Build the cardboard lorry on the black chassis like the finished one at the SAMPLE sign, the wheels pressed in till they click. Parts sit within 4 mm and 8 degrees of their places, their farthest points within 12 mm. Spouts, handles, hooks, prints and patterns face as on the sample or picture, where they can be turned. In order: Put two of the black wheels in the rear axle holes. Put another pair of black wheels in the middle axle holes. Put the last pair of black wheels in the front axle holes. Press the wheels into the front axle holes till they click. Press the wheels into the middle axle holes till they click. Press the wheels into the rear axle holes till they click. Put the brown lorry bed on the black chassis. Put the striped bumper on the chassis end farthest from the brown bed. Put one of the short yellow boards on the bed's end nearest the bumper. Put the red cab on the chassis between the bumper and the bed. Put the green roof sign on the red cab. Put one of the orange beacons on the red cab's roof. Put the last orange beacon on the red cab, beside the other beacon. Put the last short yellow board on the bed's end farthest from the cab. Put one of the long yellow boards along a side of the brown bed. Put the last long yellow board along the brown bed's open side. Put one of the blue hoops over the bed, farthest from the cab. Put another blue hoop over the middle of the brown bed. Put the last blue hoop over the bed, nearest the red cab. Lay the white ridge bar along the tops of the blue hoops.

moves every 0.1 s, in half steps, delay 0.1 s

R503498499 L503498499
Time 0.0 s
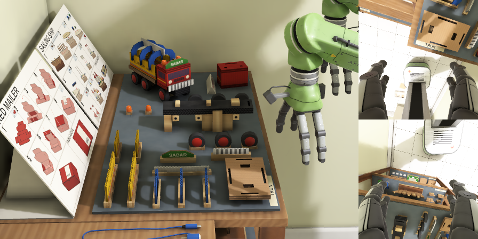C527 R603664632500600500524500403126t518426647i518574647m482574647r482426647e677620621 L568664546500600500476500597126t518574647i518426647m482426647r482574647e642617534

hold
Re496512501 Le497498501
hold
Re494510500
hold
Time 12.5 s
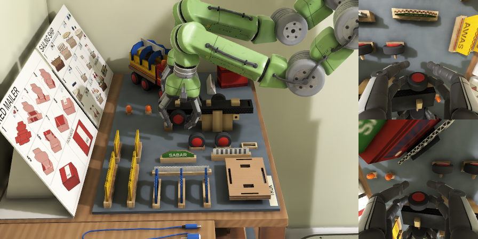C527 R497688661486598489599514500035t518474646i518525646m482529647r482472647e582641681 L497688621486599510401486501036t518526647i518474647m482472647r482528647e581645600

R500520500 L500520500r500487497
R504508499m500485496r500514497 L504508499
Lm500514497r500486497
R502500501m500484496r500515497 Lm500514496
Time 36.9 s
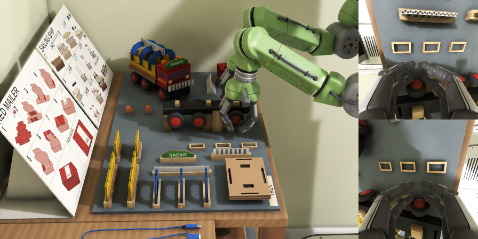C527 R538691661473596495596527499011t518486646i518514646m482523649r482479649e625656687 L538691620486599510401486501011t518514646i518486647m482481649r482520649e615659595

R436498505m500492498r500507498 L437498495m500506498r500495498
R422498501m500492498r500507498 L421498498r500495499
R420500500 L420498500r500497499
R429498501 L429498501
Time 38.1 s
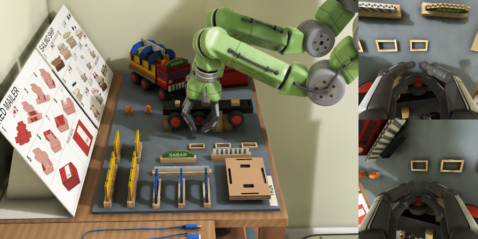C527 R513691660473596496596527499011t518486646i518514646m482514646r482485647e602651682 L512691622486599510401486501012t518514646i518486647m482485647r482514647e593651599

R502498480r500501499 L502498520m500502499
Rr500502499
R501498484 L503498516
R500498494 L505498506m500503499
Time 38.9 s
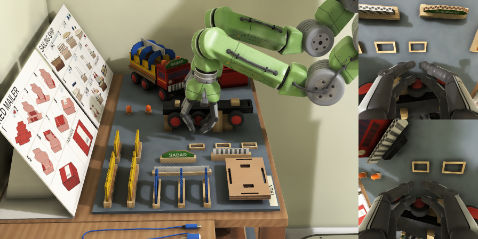C527 R511691662472596495596528499011t518486646i518514646m482514646r482487646e601651682 L510691620486599510401486501012t518514646i518486647m482487646r482514646e592651599

R442498505r500499500 L441498494m500499501
R437500501r500499501 L437500499
R446500498 L445500502
R469498492 L469496507
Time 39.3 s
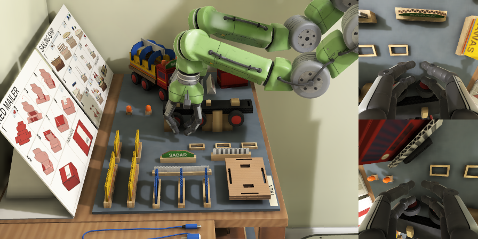C527 R498691663473596495596527499011t518486646i518514646m482514646r482486647e590646681 L497692620487599510401487501012t518514646i518486647m482486647r482514646e581644600

R489496488 L490494512
R502496486 L502496513
R504496487 L505498512
R502498488 L503498511
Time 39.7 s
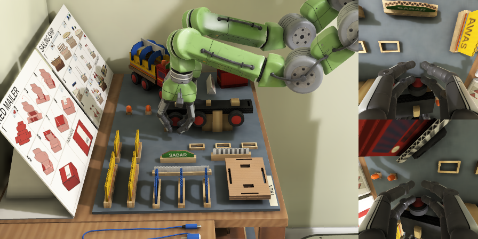C527 R497691660473596496596527499011t518486646i518514646m482514647r482486647e588645680 L496691622486599510401486501012t518514646i518486647m482486647r482514646e579643601

R500498485 L502498515
R500498481 L500498519
R500498479 L502498520r500501500
hold
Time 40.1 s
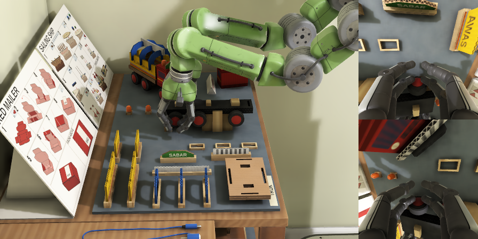C527 R496691660473596497596527499011t518486646i518514646m482514647r482485647e588645679 L496691623486599509401486501012t518514646i518486647m482486647r482514646e579643601

R501498484 Lm500500499
R502498492 L504498508
R501498503r500501499 L503498497
R502498513 L504498487r500500501
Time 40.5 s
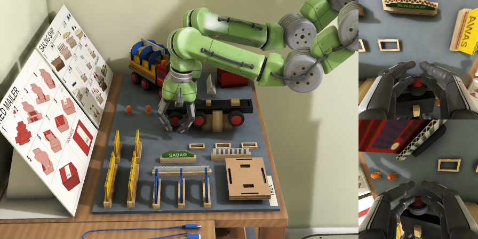C527 R496691660473596496596527499011t518486646i518514646m482514647r482486647e588645680 L496691622486599510401486501012t518514646i518486647m482486646r482514646e579643601

R502498520 L504498480
R503498516
L502498494m500500501
Rr500500501
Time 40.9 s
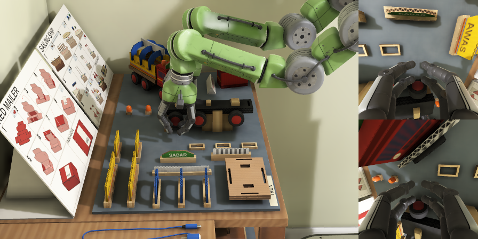C527 R497691663472596495596528499011t518486646i518514646m482514647r482486646e588645681 L496691620486599510401486501012t518514646i518486647m482486646r482514647e579643600

hold
R502496501 L502496501
R502482501 L502484501
R504462501 L505472497t500503500i500496500m500497499r500503499
R507434504 L512460489t500509500i500491500m500492499r500509499
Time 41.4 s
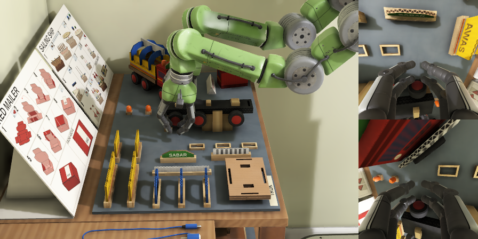C527 R496689663472596495596528499011t518486646i518514646m482514647r482486647e588645681 L496689620486599510401486501012t518514646i518486647m482486647r482514647e579643600

R513412512501498498500t500496501i500504501m500504500r500496500 L522456476499500497500t500514500i500486500m500486500r500514500
R525404529502496494500t500490501i500509501m500509500r500490500e483480507 L535466454497500497500t500517500i500483500m500483500r500517500
R538412545502496492500t500486500i500514500m500514500r500485500 L549486436497500495500t500517500i500482500m500482500r500518500
R552434560503494490500t500483500i500517500m500517500r500483500 L559498426496500492500t500517500i500481500m500481500r500519500
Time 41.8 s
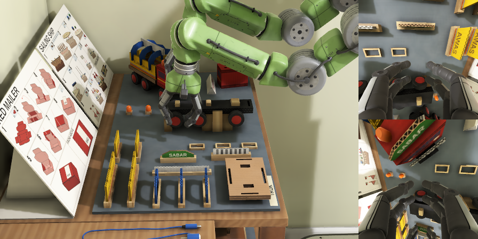C527 R500671667474597495597526501023t518480647i518519647m482519647r482481647e587641682 L501682612487599509401487501044t518531647i518471647m482471646r482529647e583645596

R565458575504492489500t500483500i500519500m500519500r500482500 L564500422496500492500t500518500i500481500m500481500r500519500
R572480585504492487500t500482500i500519500m500519500r500482500e536482532 L565500420495500494500t500518500i500481500m500481500r500519500e522512484
R573496588505490485500t500482500i500519500m500519500r500481500e523488520 L565502420495500494500t500518500i500481500m500481500r500518500e539516475
R573506588505490485500t500482500i500519500m500519500r500481500 L565504420494498494500t500513500m500486500r500514500
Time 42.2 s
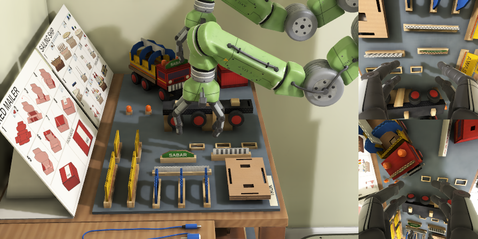C527 R514663683482598496598518506067t518458647i518541647m482541647r482459647e594639689 L514682595491599507400491501089t518553647i518448647m482448647r482552647e592649590

R573510588504490487500t500484499i500517499m500517499r500483499 L564504417494498492500
R576512586504492487500 L564502417494500492500
R574512586505492485500r500494499 L565502418496500492500
R571520581504492487500t500499500m500502500 L564502422496500492500
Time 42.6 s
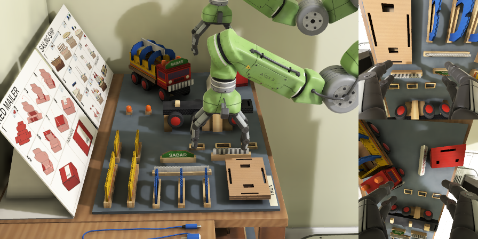C527 R528665699490599498599510513102t518440646i518558647m482559646r482442647e603637693 L526682580495600503400495501109t518563647i518438647m482437647r482563647e600651587

R563532572504492489500i500501500 L559506426494500494500
R546552554503494490500 L546520441495500494500
R529564534502496492500 L531532460497500497500
R514556517 L515536479
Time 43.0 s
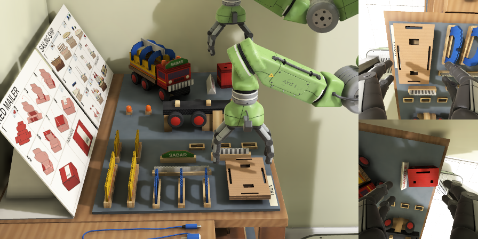C527 R541672714498600499598502519105t518439646i518561646m482561646r482440646e611638695 L538684564499600501400499501109t518563647i518438647m482437647r482563647e608650584

R506538506 L504528493
R504518501 L503514499
hold
hold
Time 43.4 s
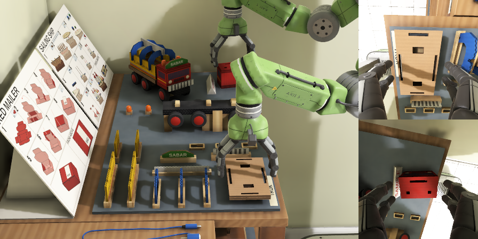C527 R543681717500600500598500519106t518439646i518561646m482561646r482440646e612644695 L540690562500600500400500501109t518563647i518438647m482437647r482563647e610653584

hold
L502510501
L502522501
L500524500
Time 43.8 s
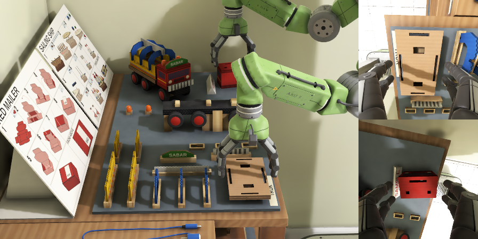C527 R543681717500600500598500519106t518439646i518561646m482561646r482440646e612644695 L540692562500600500400500501109t518563647i518438647m482437647r482563647e610654584

L500520500500500500500
L503512499
hold
L502500501
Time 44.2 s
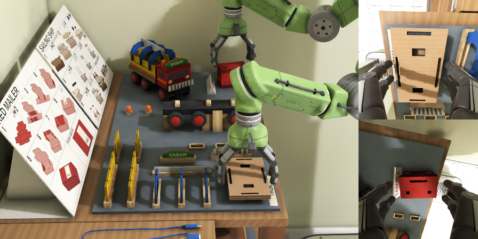C527 R543681717500600500598500519106t518439646i518561646m482561646r482440646e612644695 L540696561500600500400500501109t518563647i518438647m482437647r482563647e611655584

Lt500496500i500502500m500502500r500499500
Lt500491500i500507500m500508500r500493500
Lt500488500i500511500m500511500r500489500
Lt500491500i500511500m500511500r500490500
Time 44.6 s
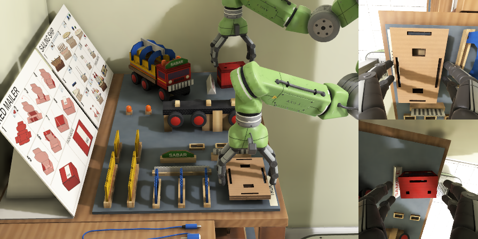C527 R543681717500600500598500519106t518439646i518561646m482561646r482440646e612644695 L540696562500600500400500501103t518559647i518440647m482440647r482561647e611655584

Lt500496500i500499500m500504500r500491500
Lt500502500i500505500m500505500r500497500
Lt500495501i500516501m500515501r500487501
Lt500488501i500527499m500526500r500478500
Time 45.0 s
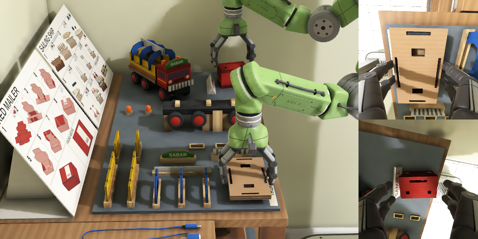C527 R543681717500600500598500519106t518439646i518561646m482561646r482440646e612644695 L540696562500600500400500501094t518555647i518445647m482445646r482554647e611655584

Lt500485501r500475500
Li500523499r500474499
Li500522499m500522499
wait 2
L502486501
L501470503500498500500
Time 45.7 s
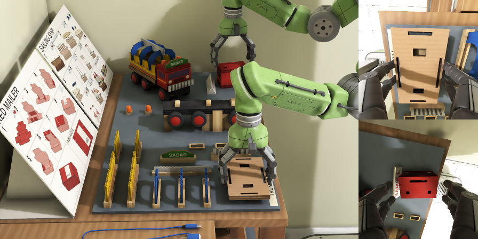C527 R543681717500600500598500519106t518439646i518561646m482561646r482440646e612644695 L540696562500600500400500501091t518555647i518448647m482448647r482555647e611655584

L495458515500490500500
L488452532500480500500
L483462549500472500500
L479476561501466498500
